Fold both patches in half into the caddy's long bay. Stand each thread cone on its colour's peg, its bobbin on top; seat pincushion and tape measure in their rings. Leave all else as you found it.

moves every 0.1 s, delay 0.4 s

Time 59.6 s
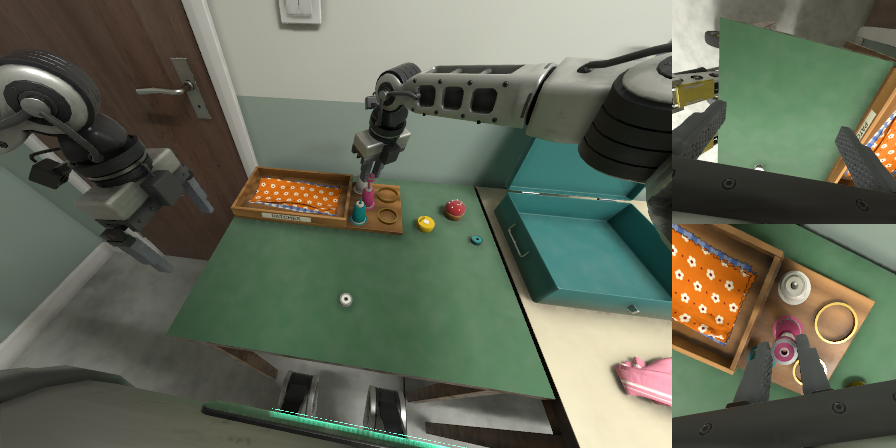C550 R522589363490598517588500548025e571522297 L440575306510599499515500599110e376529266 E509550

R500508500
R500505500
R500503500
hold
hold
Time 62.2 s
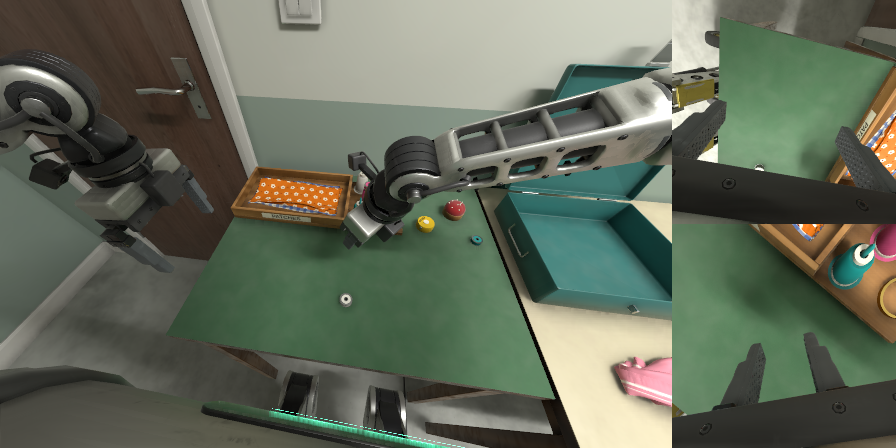C550 R511593319478594524573500569040e589514289 L440575306510599499515500599110e376529266 E509550

R498522492e495515505
R500515499
hold
hold
hold
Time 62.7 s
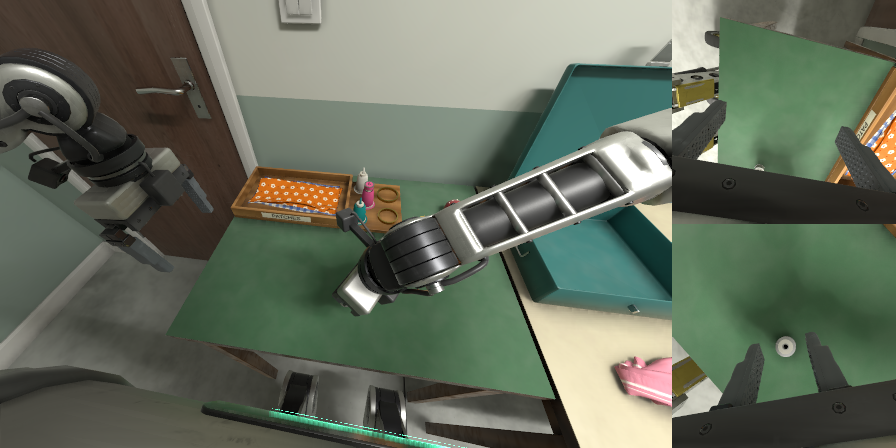C550 R505601295470592525562499578043e587521291 L440574306510599499515500599110e376529266 E509550

R499509501
R499518501
R500518500
R500513499
R500507500
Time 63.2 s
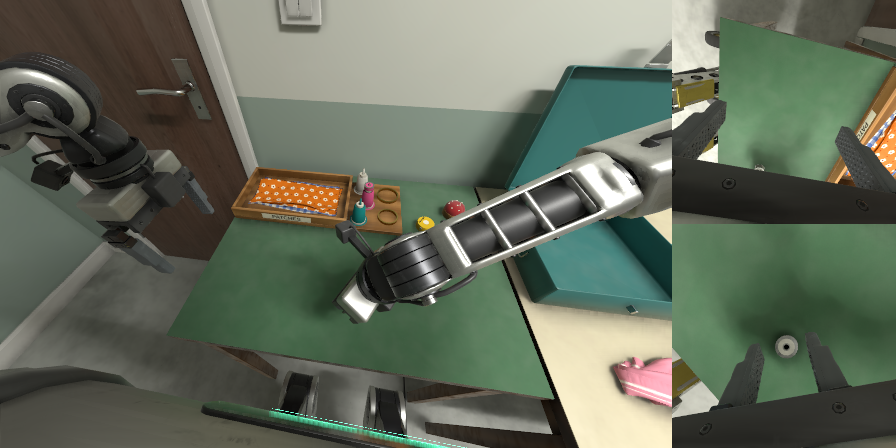C550 R505606295470592525562500578043e586524292 L440575306510599499515500599110e376529266 E509550

hold
R500500500
R500500500500500500476
hold
hold
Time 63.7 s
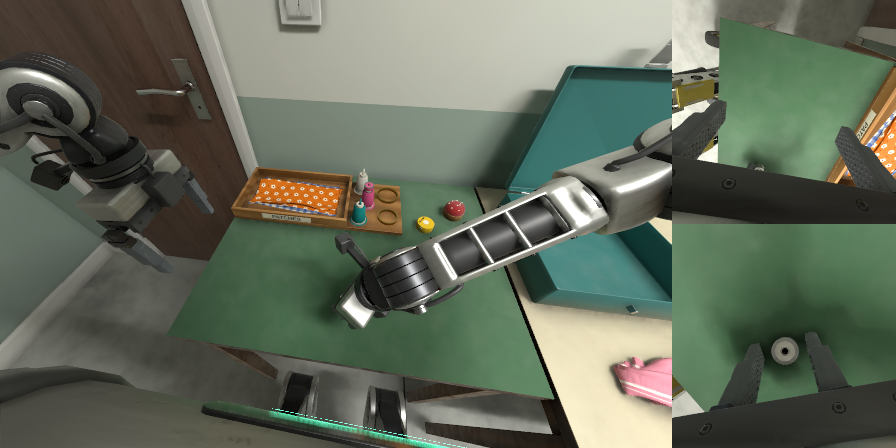C550 R505613295470592525562500578043e585530292 L440575306510599499515500599110e376529266 E509550

hold
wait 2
R500493500
R500483500e501484499 Le500501500
R500469500e503473498
R500460502e505467495
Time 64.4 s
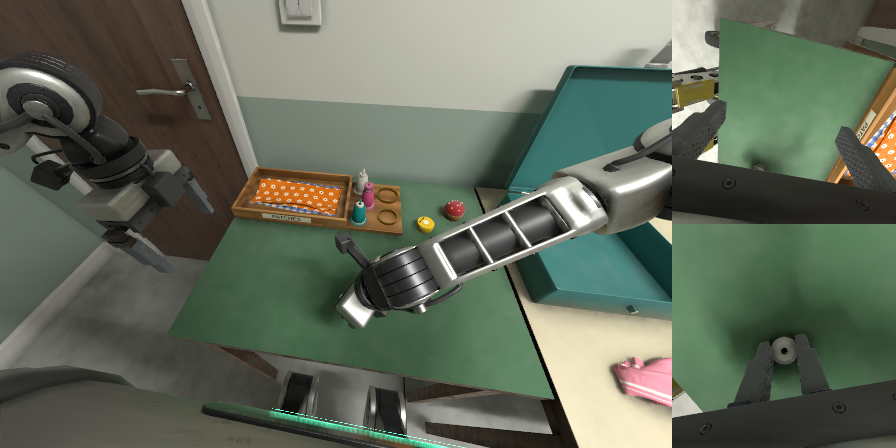C550 R505613295470592525562500578023e586530292 L440575306510599499515500599110e376529266 E509550

R501460510500501500500e507467493
R503466519500503500500e507473492
R505476531500506500500e507481493
R507485541500508500500e505490495
R508490547500508500500e503496497
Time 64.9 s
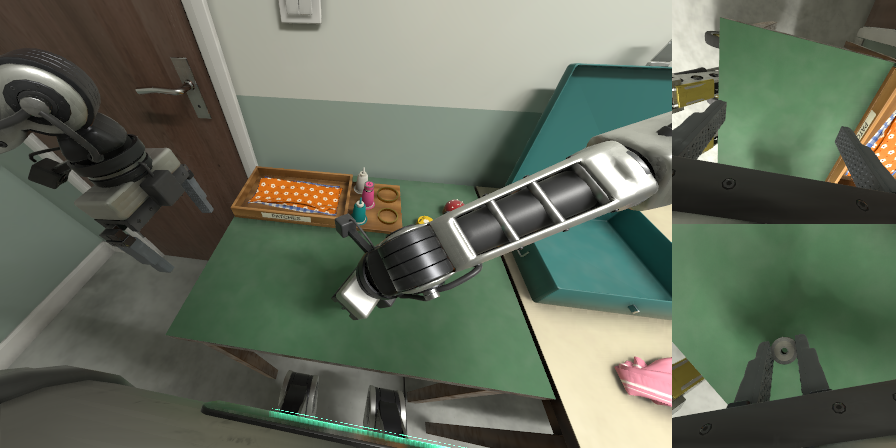C550 R505600295470592525562499578023e587519291 L440574306510599499515500599110e376529266 E509550

R508491550500508500500e501497499
R508492550500509500500
R508493549501509500500
R509495549501509500500
R509496550500509500500
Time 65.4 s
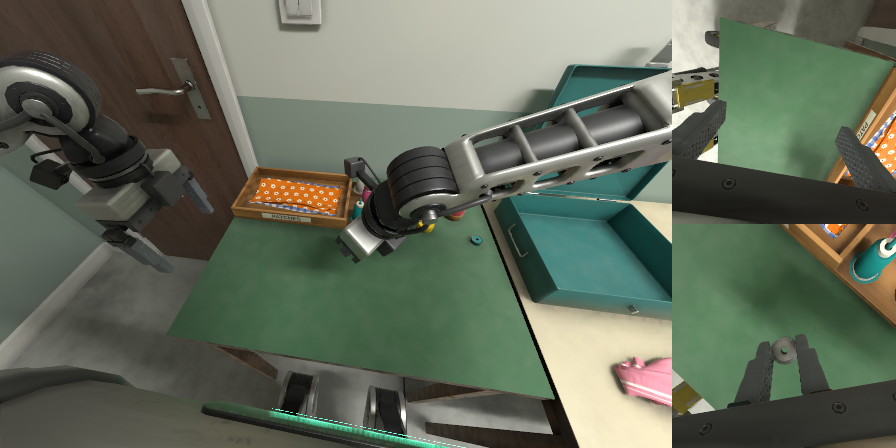C550 R508589310472592527570500572023e590511288 L440575306510599499515500599110e376529266 E509550

R508498550500509500500
R508498550501509500500
R509499550501509500500
R509500550501509500500
R509501550501509500500
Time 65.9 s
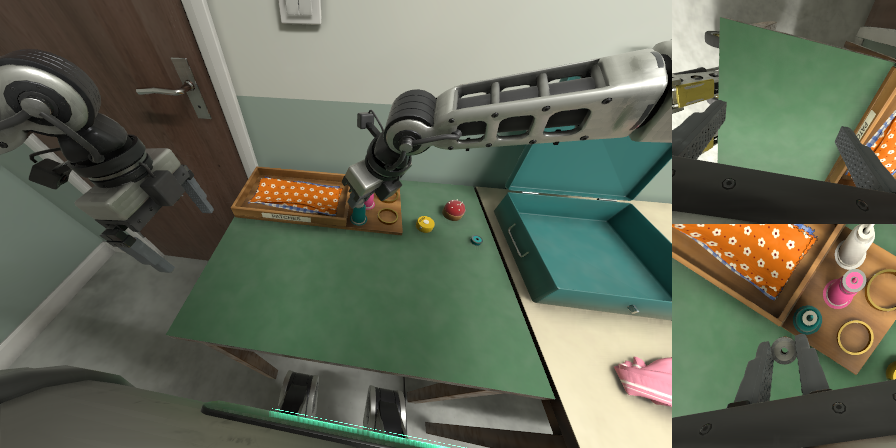C550 R513585338477592531581500559023e586513290 L440575306510599499515500599110e376529266 E509550

R508502548501509500500
R506507535501507500500
R503511520501504500500
R502508509
hold
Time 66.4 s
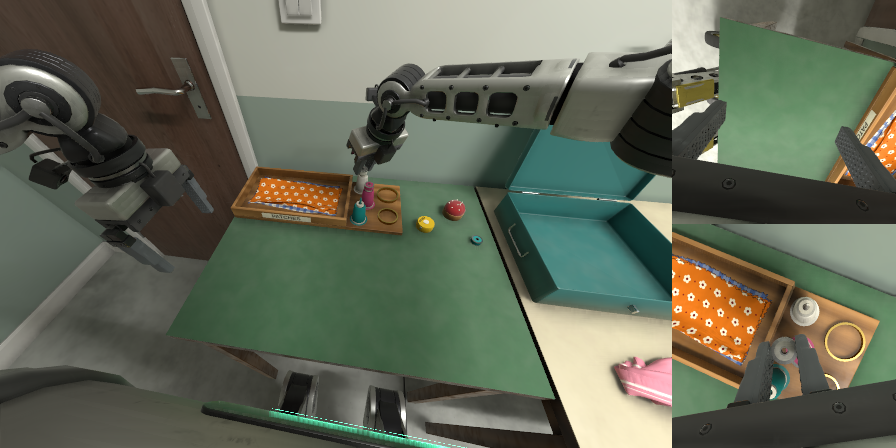C550 R518584365483592534589500545023e575520296 L440575306510599499515500599110e376529266 E509550

hold
R500500500
hold
R500503500
R501506500
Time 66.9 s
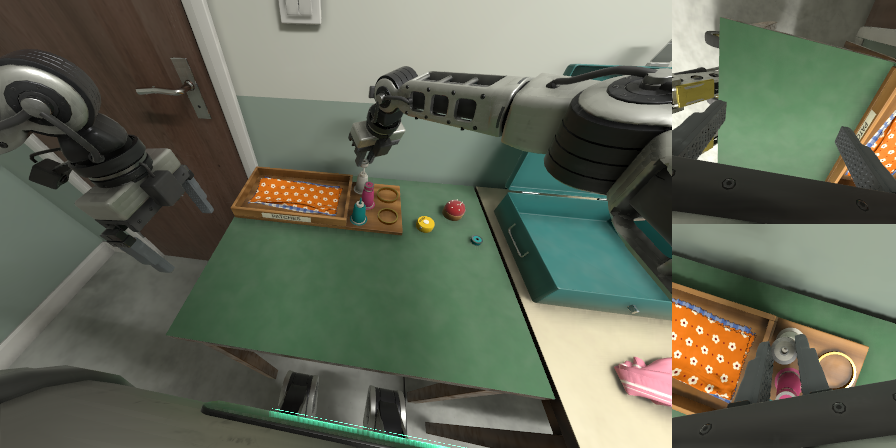C550 R520588378485592537593500537023e566526298 L440575306510599499515500599110e376529266 E509550

R501508500
R501509500
R500510500
R500510500
R500508500
R500506500
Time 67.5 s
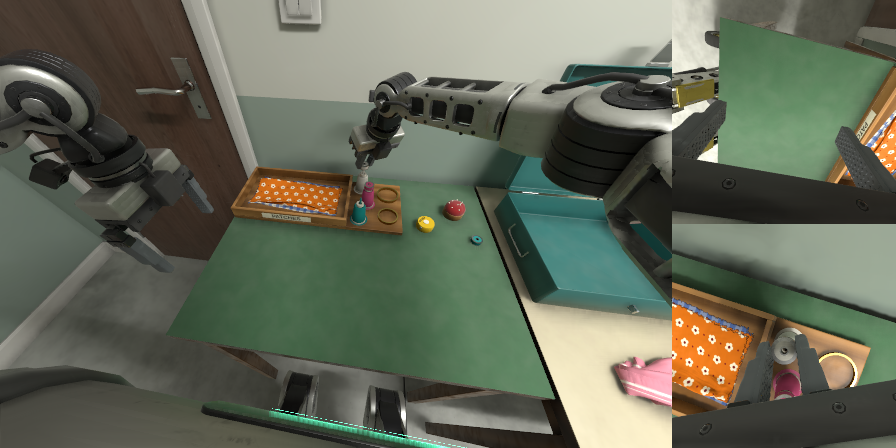C550 R520590378485592537593500537023e566527298 L440575306510599499515500599110e376529266 E509550

hold
hold
hold
R500501500499501500514
hold
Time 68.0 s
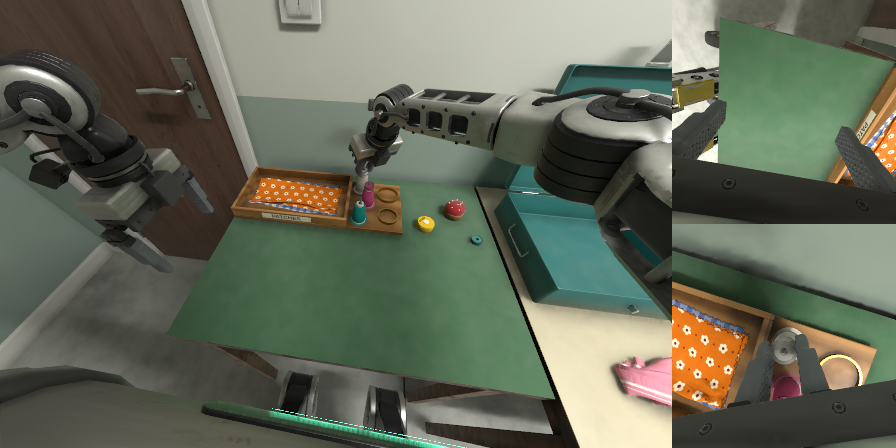C550 R520595378485592537593500537023e565530298 L440575306510599499515500599110e376529266 E509550

R500501500500500500500
R499498500
R500490500
R501481499
R508477495499503500500
R517478489499506499500e520478496
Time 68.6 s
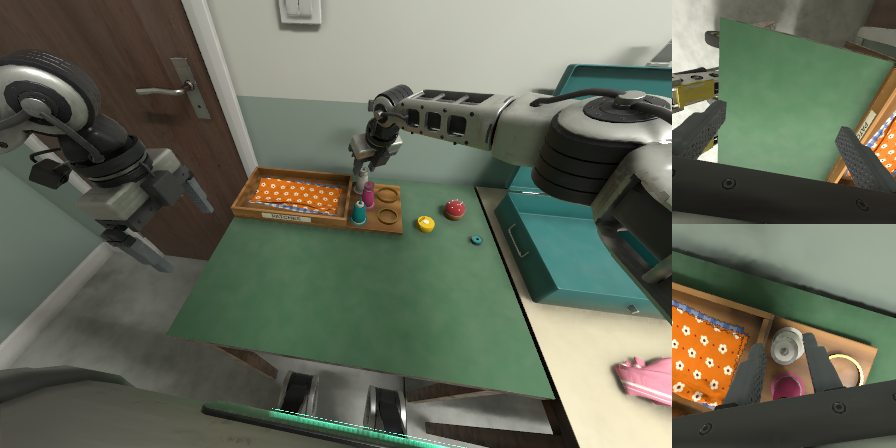C550 R520595378486592536593500537037e565530298 L440575306510599499515500599110e376529266 E509550

R530490481498511499500e531478492
R540502475497515499500
R544509472496517499500
R544509471496517500503
R544509471496517500500
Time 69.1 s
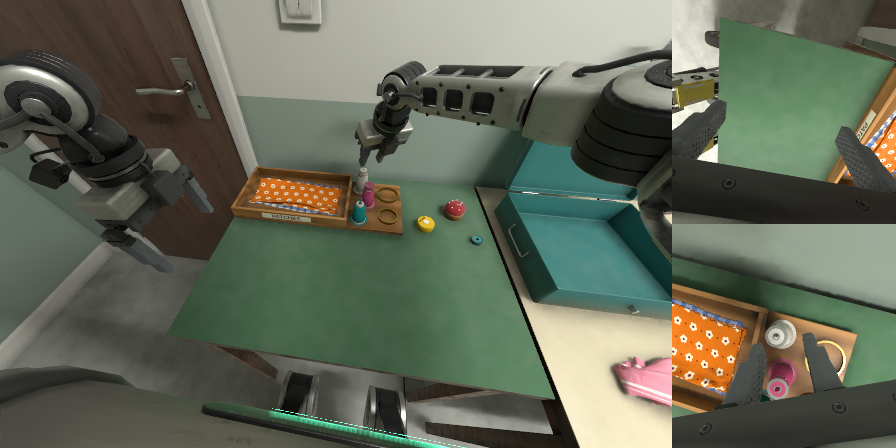C550 R525585375489593536595500531037e570523297 L440575306510599499515500599110e376529266 E509550

R544509471496516500500
R544509471496516500500
R544508471495517500500
R543509471495517500500e526496479
R543509471496517501503e526497477
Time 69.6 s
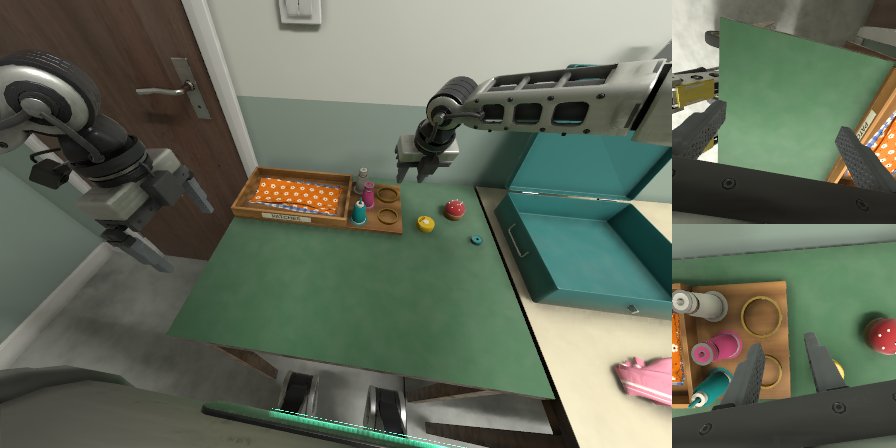C550 R549590359500595532600500499040e590516289 L440575306510599499515500599110e376529266 E509550

R543509471496517501500e526500475
R542509471496516501500e524503475
R538512475497514501500e520503477
R531517479498512501500e517511481
R518521488498507500500e510518491
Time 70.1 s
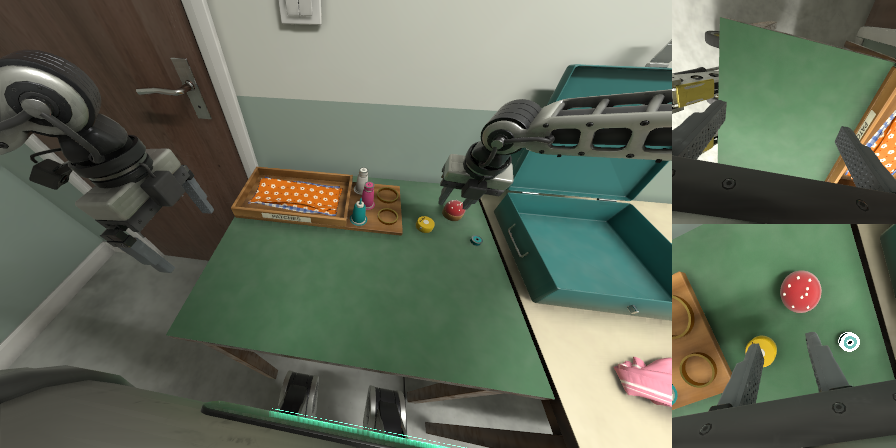C550 R571594345507597524596500471043e607515277 L440575306510599499515500599110e376529266 E509550

R506522495499502500500
R500514500
hold
R500500500
hold
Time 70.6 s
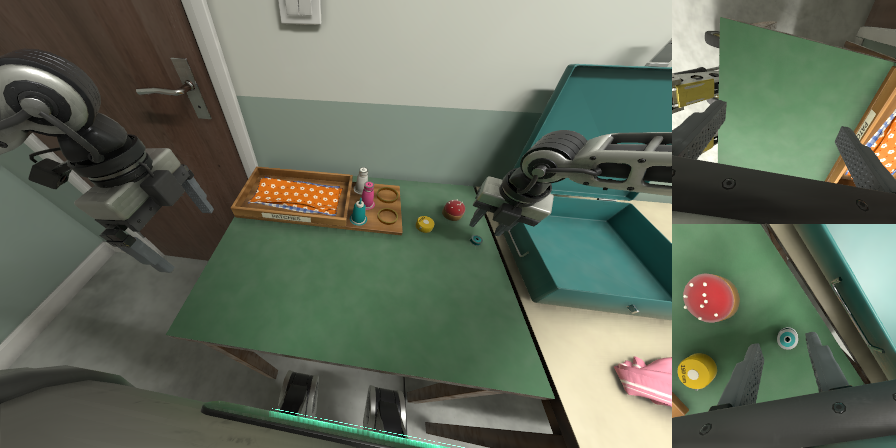C550 R589603332510598517586500449043e617519266 L440574306510599499515500599110e375529266 E509550

R500502500
R501509500
R501517499
R500518499
R500514500
R500508500
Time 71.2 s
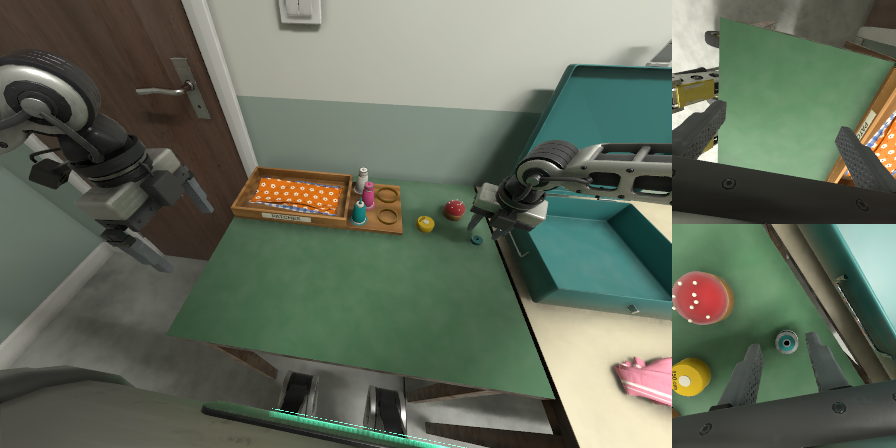C550 R589606332510598517586500449043e617521266 L440575306510599499515500599110e376529266 E509550

hold
R500500500
R500499500500500500476
hold
hold
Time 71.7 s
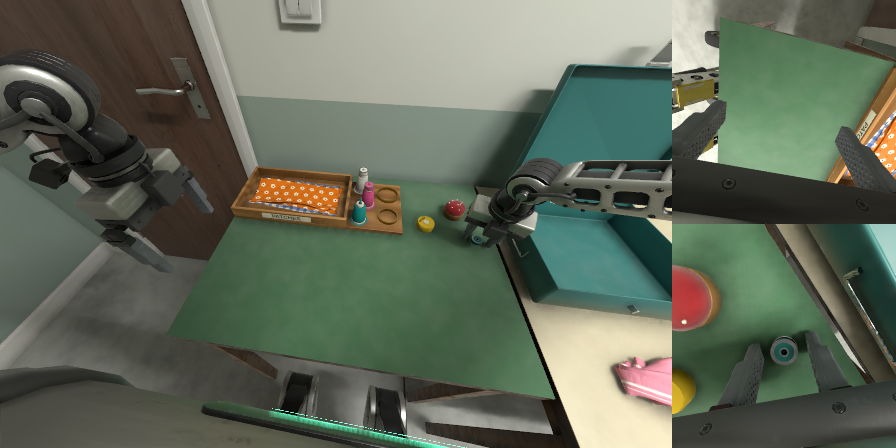C550 R589613332510598517586500449043e616525268 L440575306510599499515500599110e376529266 E509550

hold
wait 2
R500492501
R500483501
R499469500
R497459500
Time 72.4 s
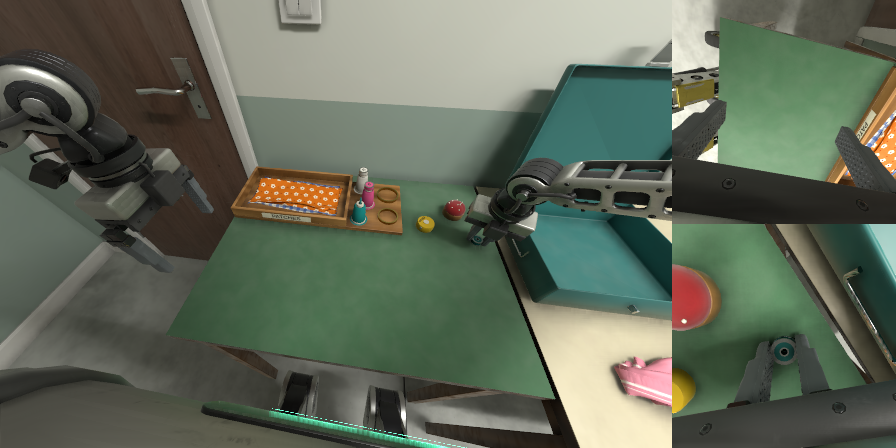C550 R589613332510598517586500449023e616525268 L440575306510599499515500599110e376529266 E509550

R491459502e500481496
R481466504e492482507
R468475507
R459483509
R454488510
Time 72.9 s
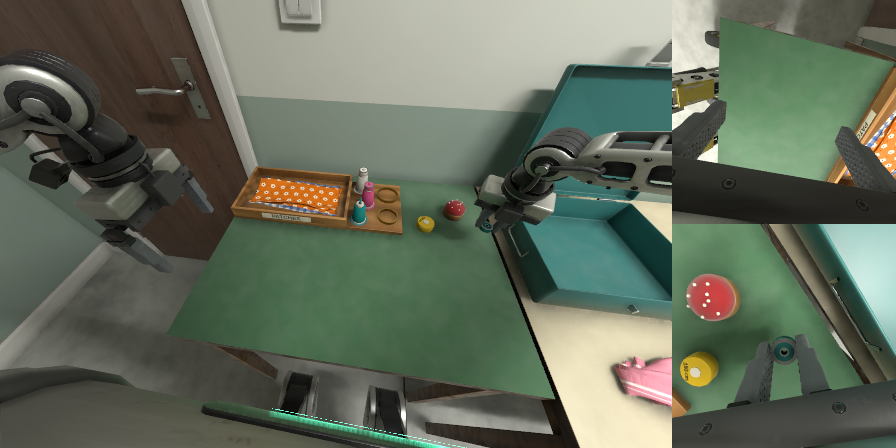C550 R588598332510598518586500449023e617520265 L440575306510599499515500599110e376529266 E509550

R452490511
R451492511
R451495511e466495526
R451497511
R451498511
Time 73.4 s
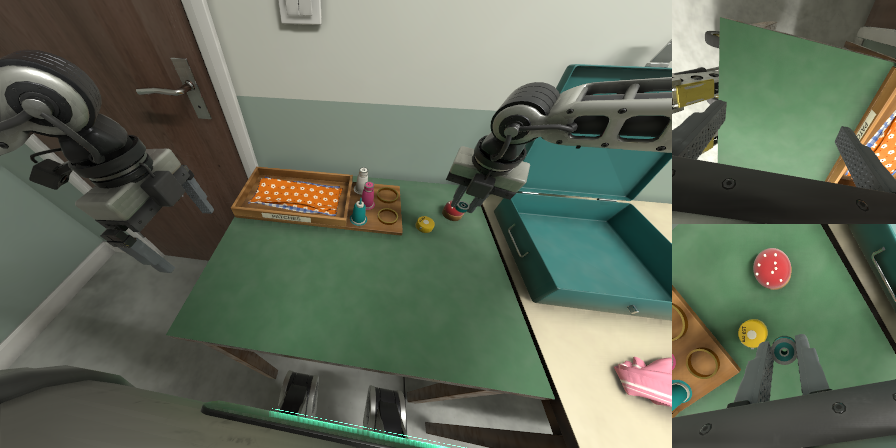C550 R568587337510598517586500449023e609513273 L440575306510599499515500599110e376529266 E509550

R451500511
R451501511
R450501511
R453502510
R465506508
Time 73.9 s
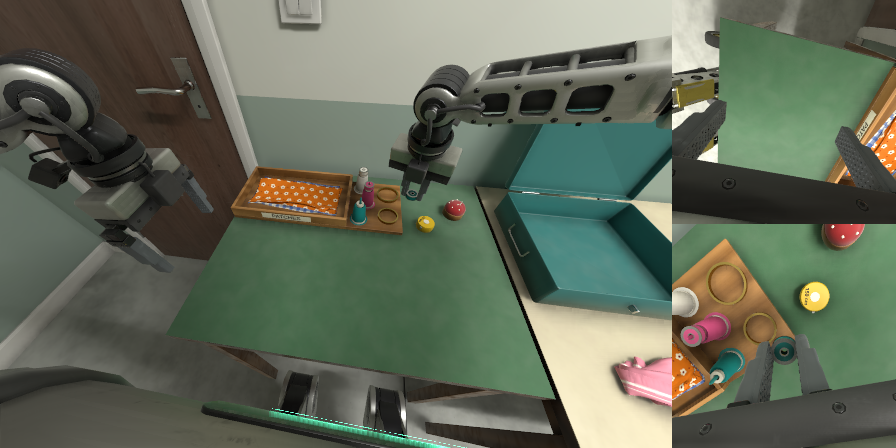C550 R544585342511598517586500449023e591511288 L440574306510599499515500599110e376529266 E509550

R480511504
R492509502
R498503501
hold
hold
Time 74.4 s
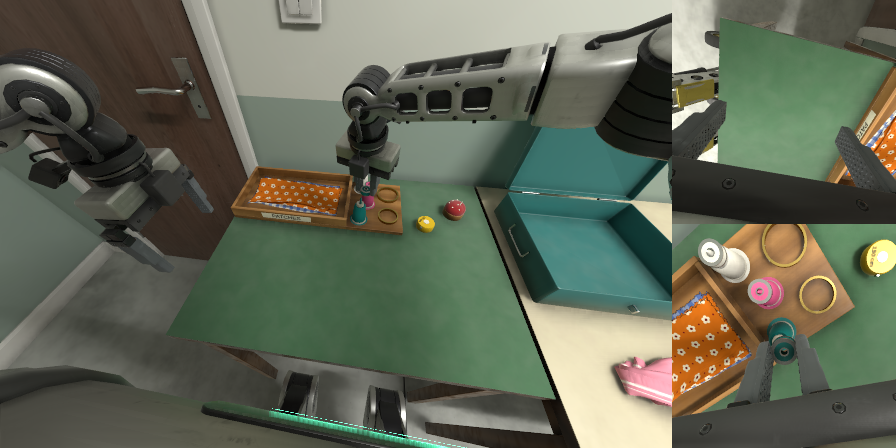C550 R518587348510598517586500449023e569515296 L440574306510599499515500599110e376529266 E509550

hold
R500503500
R500506500
R500508500
R500509500
R500510500
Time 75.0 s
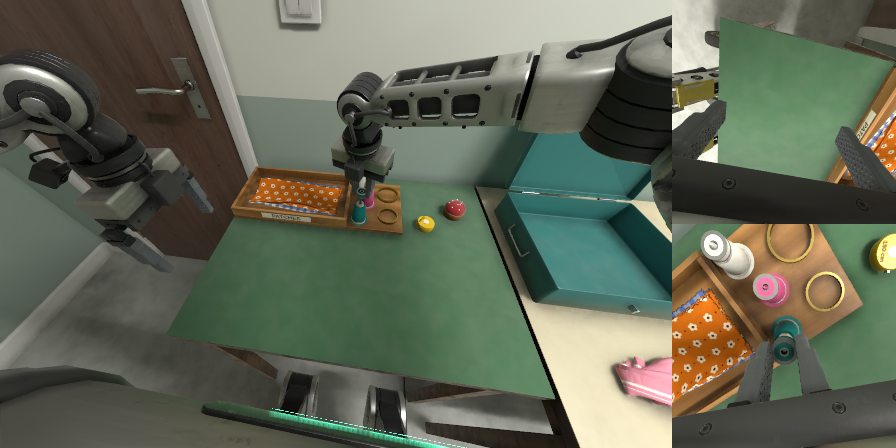C550 R517588348510598517586500449023e567516297 L440574306510599499515500599110e376529266 E509550

R500510500
R500508500
R500506500
hold
R500501500
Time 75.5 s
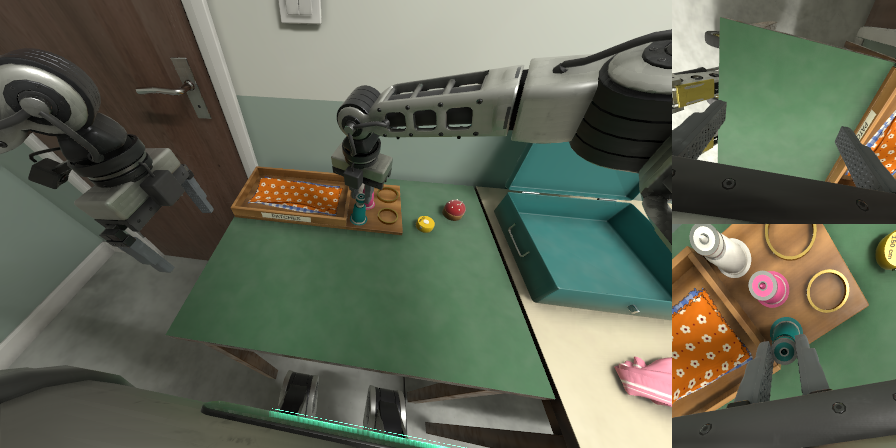C550 R517593348510598517586500449023e566519297 L440574306510599499515500599110e376529266 E509550

hold
hold
R500501500500500500513
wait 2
R500498500
R500489500
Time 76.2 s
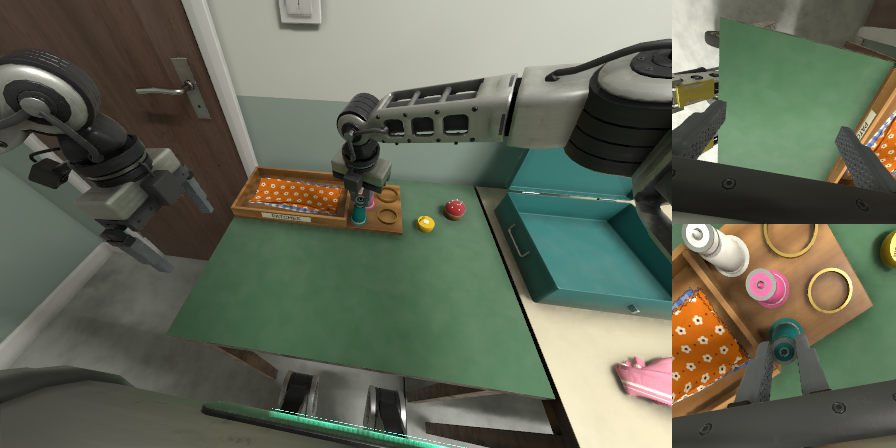C550 R517595349510598517586500449023e566520297 L440574306510599499515500599110e376529266 E509550

R502480500500500500503
R511476501
R523478502501500500506e518482494
R537489504502500499500e527488492
R548500506502500499506e535497490
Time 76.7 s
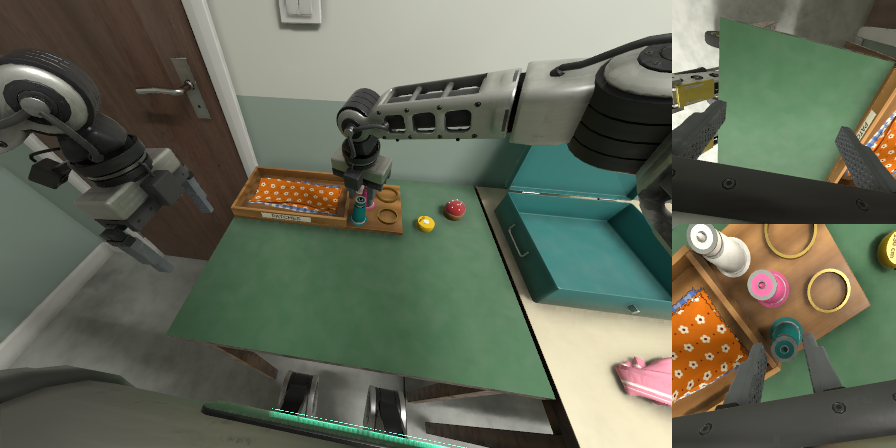C550 R517594348510598517586500449036e566519297 L440574306510599499515500599110e376529266 E509550

R554506506501500499500e536502489
R554506506502500499506e534501487
R553505506502500498500
R553505506502500498505
R554505506502501499500
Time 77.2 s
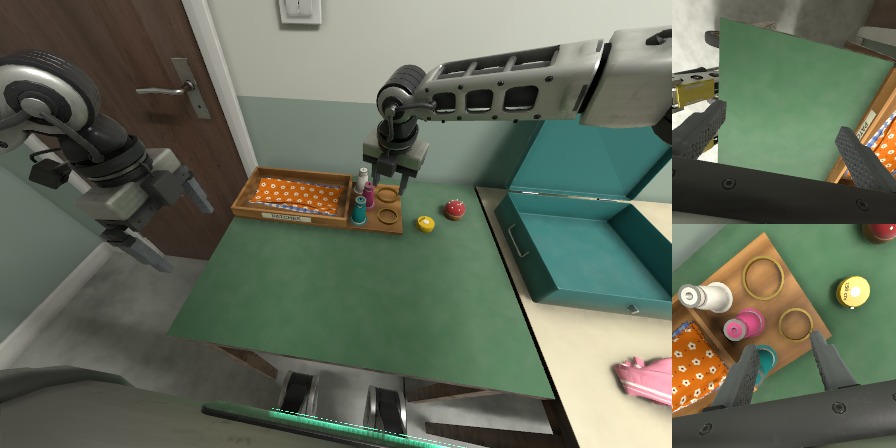C550 R535586350511597520586500449051e578514293 L440575306510599499515500599110e376529266 E509550

R554506505502500499506
R552507506502500498500
R547509506502500499500
R531516503501500499500
R515521501
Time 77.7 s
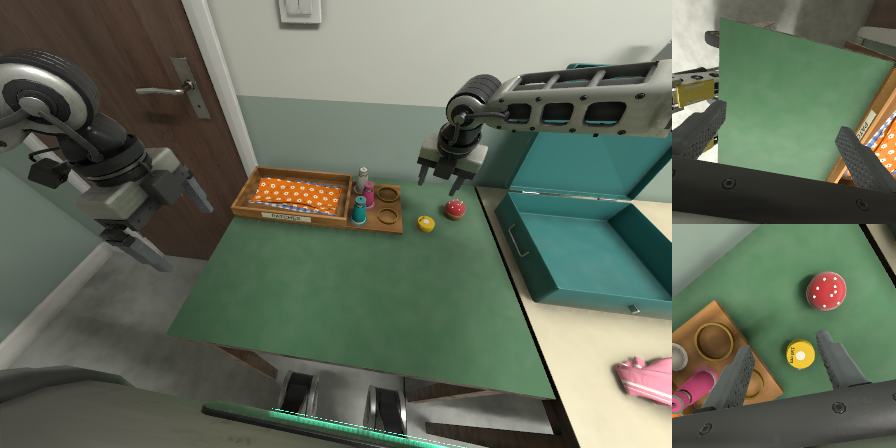C550 R565589353514596523586500449068e596515285 L440574306510599499515500599110e376529266 E509550

R504515500
hold
hold
hold
hold
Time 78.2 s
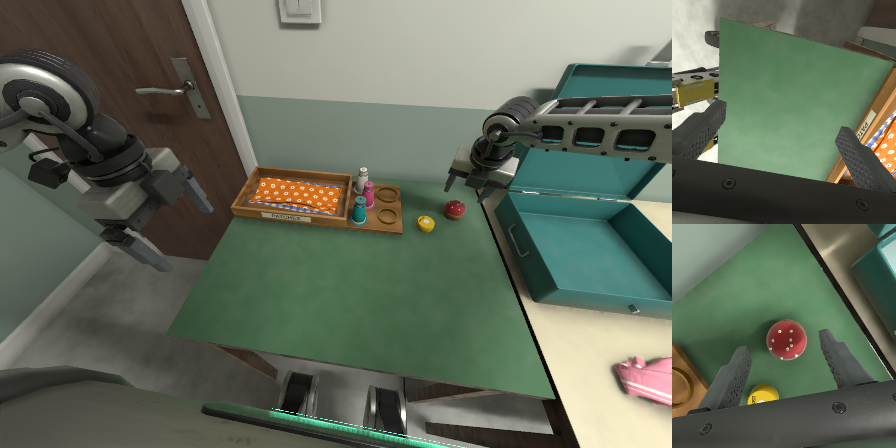C550 R582596355515596525586500449068e604520280 L440574306510599499515500599110e376529266 E509550

R499506501
R499513501
R500523501e495508505
R500528502
R500525501
R500517500
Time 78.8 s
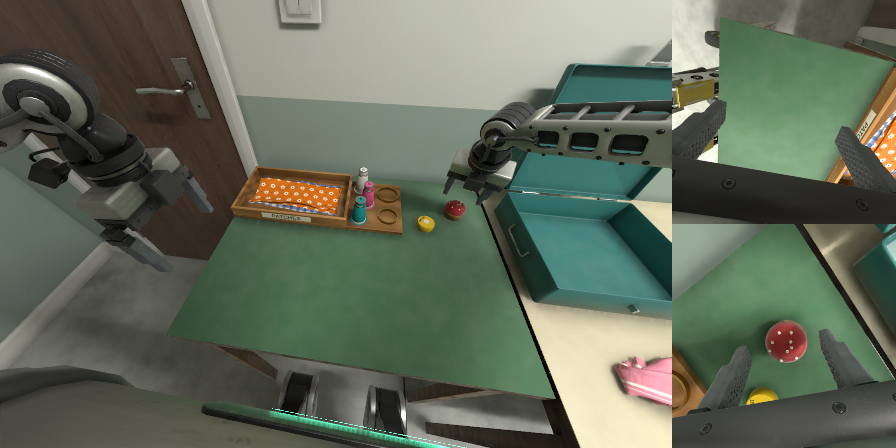C550 R582599355515596525586500449068e604521280 L440574306510599499515500599110e376529266 E509550

R500508500
R500503500
hold
R500500500500500500476
hold
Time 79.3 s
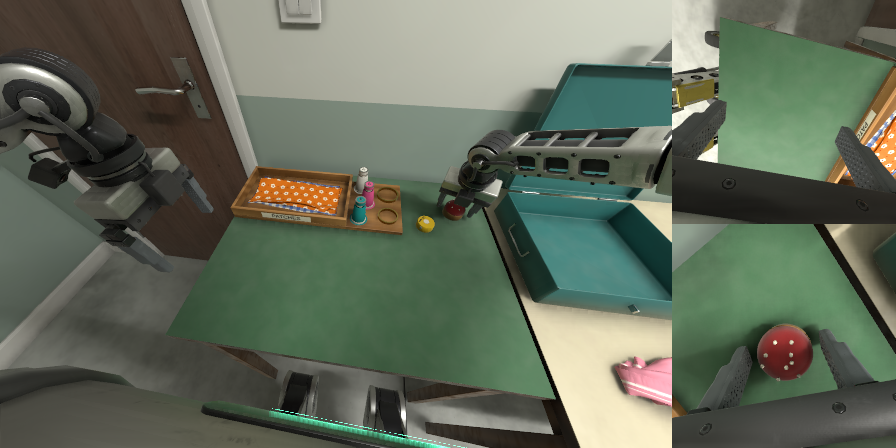C550 R582610355515596525586500449068e602526283 L440574306510599499515500599110e376529266 E509550

hold
hold
hold
hold
R500491500
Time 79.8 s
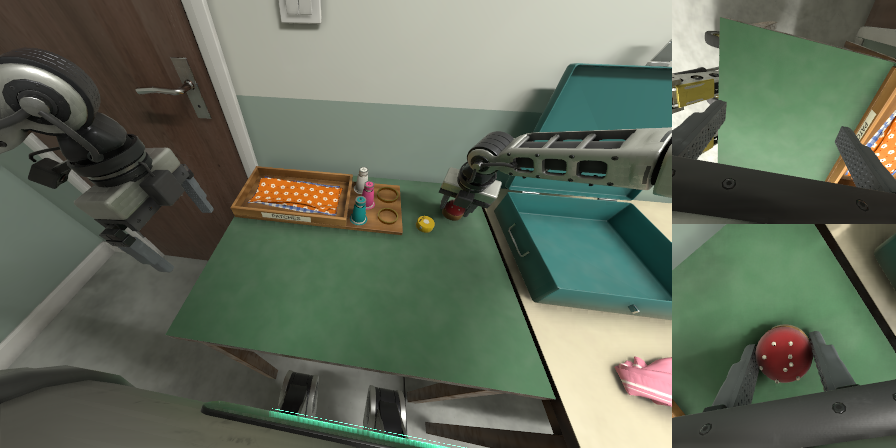C550 R582611356515596525586500449050e601527283 L440574306510599499515500599110e376529266 E509550

R500480500
R500465500
R499453500
R495451501
R489458503
R477471508
R464484513e475492517
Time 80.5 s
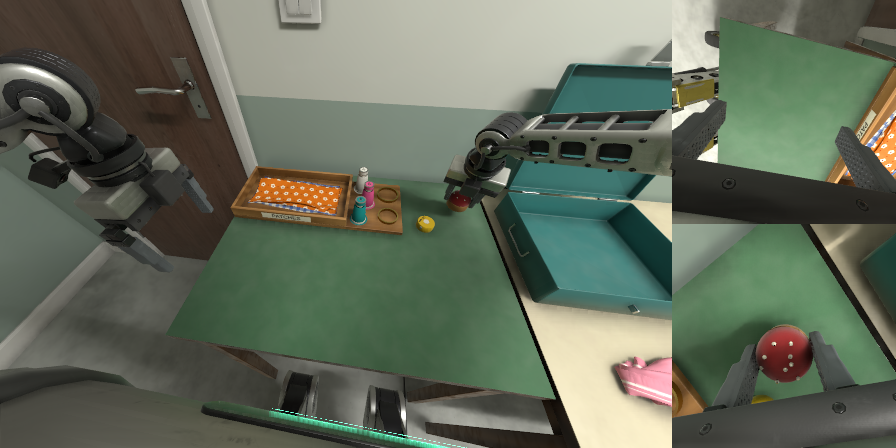C550 R582600356515595526586500449050e603523281 L440574306510599499515500599110e376529266 E509550

R455493516e466495522
R450498518
R449501518
R450501517
R454503516
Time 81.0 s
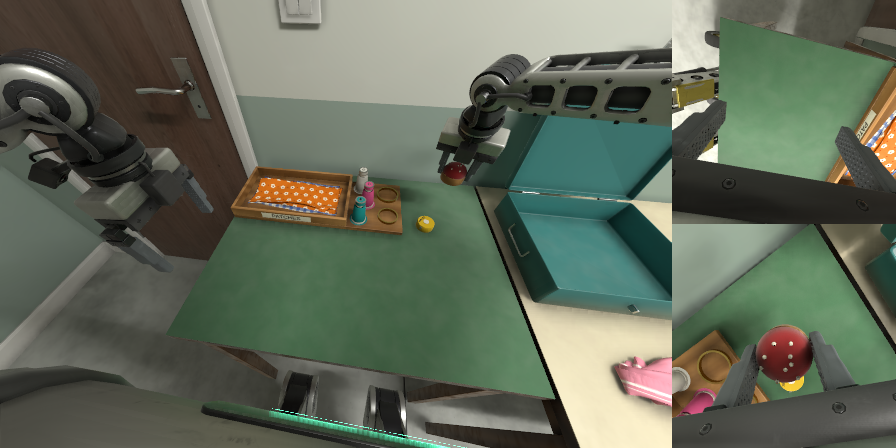C550 R572583359515596525586500449050e598514284 L440574306510599499515500599110e375529266 E509550

R461508513
R476519508
R491528504
R499532501
R500531500
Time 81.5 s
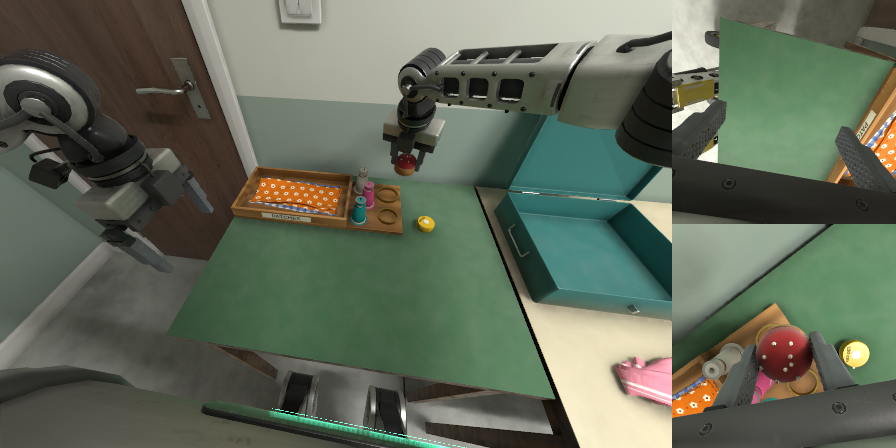C550 R543584369516596525586499449050e575517295 L440575306510599499515500599110e376529266 E509550

R500524500
R501515500
R501507500
hold
hold
